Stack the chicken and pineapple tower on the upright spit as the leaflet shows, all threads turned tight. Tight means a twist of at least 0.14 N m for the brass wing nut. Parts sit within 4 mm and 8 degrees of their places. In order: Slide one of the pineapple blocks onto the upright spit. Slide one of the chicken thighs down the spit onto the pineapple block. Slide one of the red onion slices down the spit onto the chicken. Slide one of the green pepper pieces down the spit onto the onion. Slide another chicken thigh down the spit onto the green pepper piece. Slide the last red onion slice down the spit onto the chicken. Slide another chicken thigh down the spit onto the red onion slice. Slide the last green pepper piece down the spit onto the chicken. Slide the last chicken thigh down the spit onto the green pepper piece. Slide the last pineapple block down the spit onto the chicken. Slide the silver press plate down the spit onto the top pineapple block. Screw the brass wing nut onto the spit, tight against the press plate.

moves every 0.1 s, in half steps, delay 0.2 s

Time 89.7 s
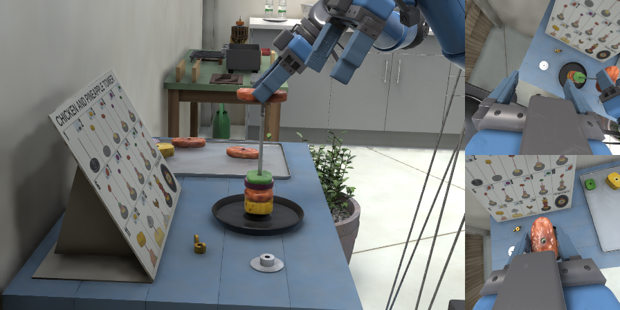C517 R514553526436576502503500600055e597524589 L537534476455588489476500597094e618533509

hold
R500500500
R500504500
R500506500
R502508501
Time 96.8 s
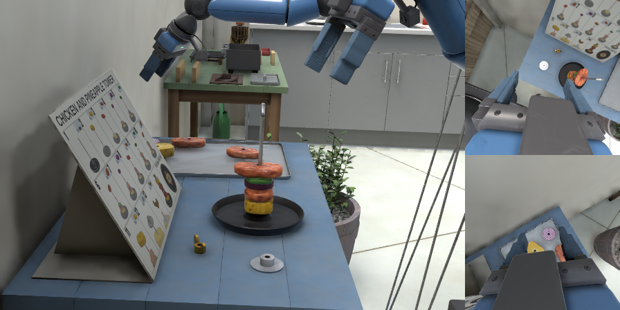C517 R447566644446581521536500593066e558509628 L536534476455588489476500597094e618533509

hold
R503500500
hold
hold
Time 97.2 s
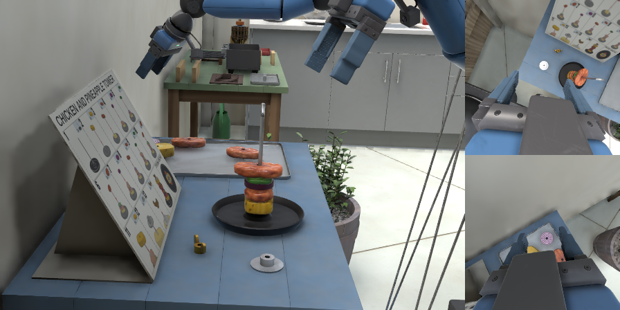C517 R446565646446581522537500593066e557507629 L537534476455588489476500597094e618533509

R500506500e500506500 L500506500e500506500
R500518500e500520500 L500518500e500520500
R500532500e500534500 L500532500e500534500
R500544500e500540500 L500544500e502542501
R500552500e499540502 L500552500e507544504
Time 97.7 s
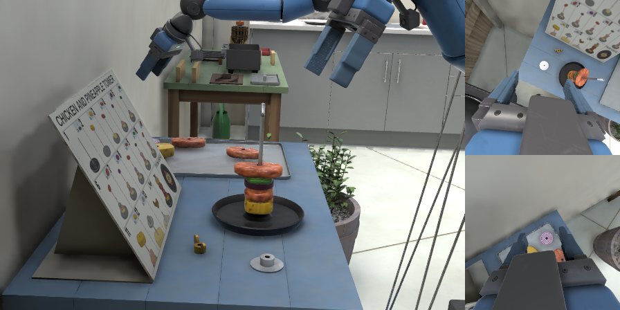C517 R446568646446581522537500593066e557511629 L537537476455588489476500597094e619537509

R500550500e500540500 L500550500e506542502
R500542500e500540500 L500542500e502540501
R500538500e500540500 L502538501e500540500
R500538500e500542500 L502538501e500540500
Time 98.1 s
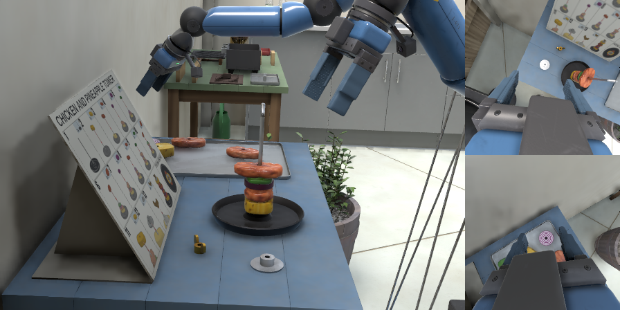C517 R446579646446581522537500593066e556520629 L536548476455589489476500597094e619547509

R500538500e500542500 L500540500e500542500
R500540500e500542500 L500540500e500542500
R500542500e500542500 L501540498e500542500
R500542500e500542500 L501542498e500542500
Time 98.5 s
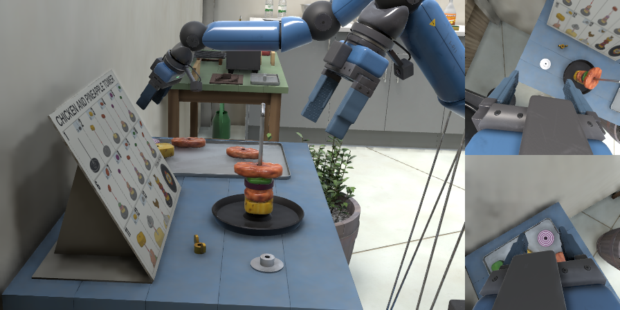C517 R446588646446581522537500593066e556529629 L536557476455588489476500597094e619556509

R500540500e502544501 L500542500e500542500
R502536501e503544500 L502536501e498542499
R503528500e503544500 L502526501e493538496
R500514500e503530500 L500514500e493524496
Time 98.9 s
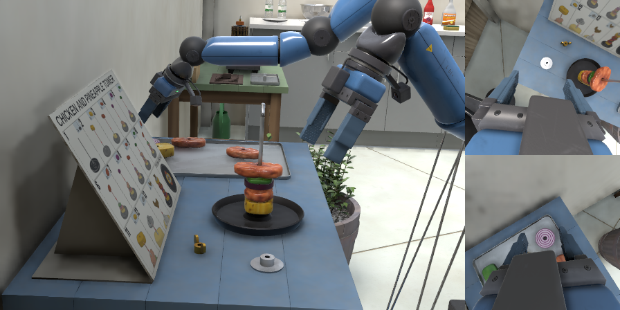C517 R446597646446581522537500593066e556538629 L536566476455589489476500597094e619565509

hold
hold
hold
hold
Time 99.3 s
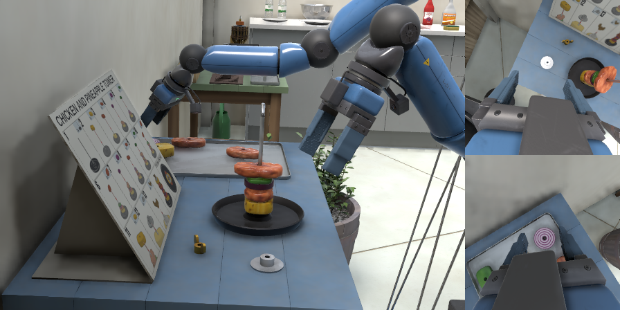C517 R445600646446581522537500593066e557542629 L536568476455588489476500597094e618568508

hold
hold
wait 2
R501516498
R501534498
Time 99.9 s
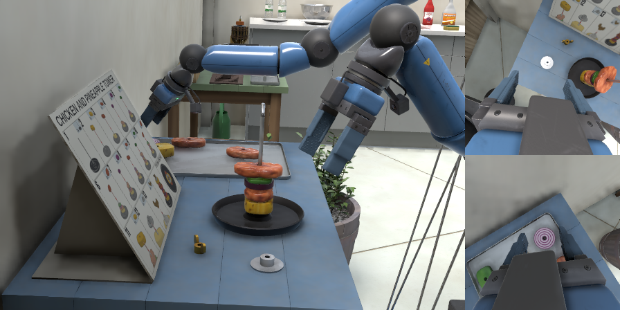C517 R446600646446581522537500593066e557542629 L536569476455588489476500597094e618568509

R501542498
R500542500
R500538500
R500530500
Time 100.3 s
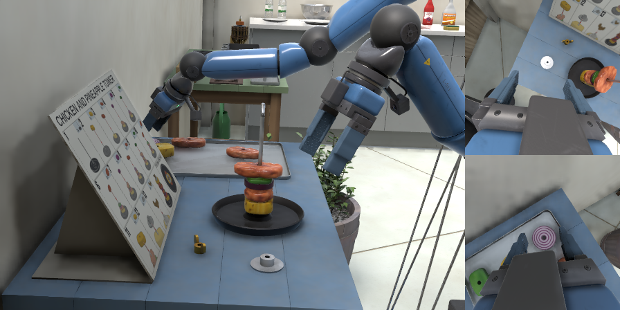C517 R446607646446581522537500593066e555540629 L537569476455588489476500597094e618568509

R500516500
hold
hold
R503498500500498500487
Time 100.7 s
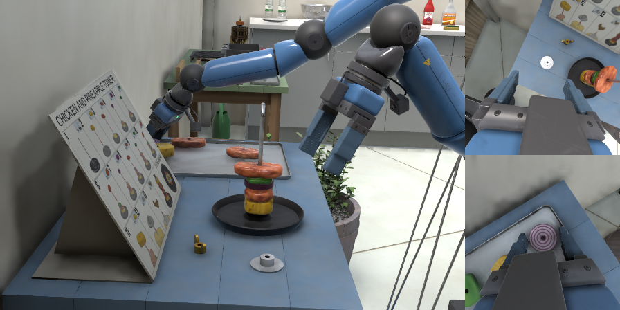C517 R446613646446581522537500593066e552537629 L536569476455588489476500597094e618568509

hold
hold
hold
R500500500
